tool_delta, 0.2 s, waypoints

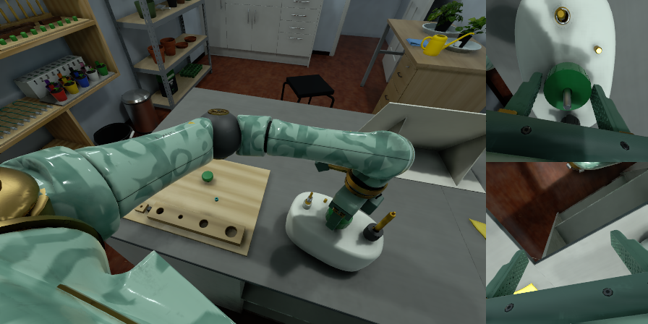R 369 410 -57, 0 100 0, -82 0 57, 110. L 235 457 247, 0 100 1, 75 0 66, 65. Base. Head 35 47. Camera 598, 0 74 68, 100 0 0

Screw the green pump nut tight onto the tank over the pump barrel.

R500500500 L500499499500500445500
